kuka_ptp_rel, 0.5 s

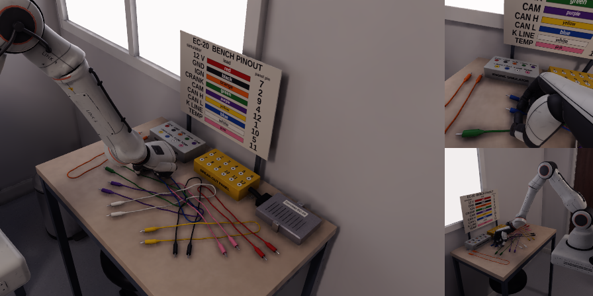R joints 3 36 120 -35 -28 69, 660 83 0, 9 44 -89, 98 -19 0, 0, tips 25 52 154, 26 79 157, 9 62 102, -14 57 90, -30 56 82. Torso joints 582. Base. Camera 54 -709 778, 64 52 -57, 66 -75 6

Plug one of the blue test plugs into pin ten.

PTP_REL {A1 3.69, A2 -5.54, A3 2.91, A4 -1.47, A5 -8.28, A6 -10.63}
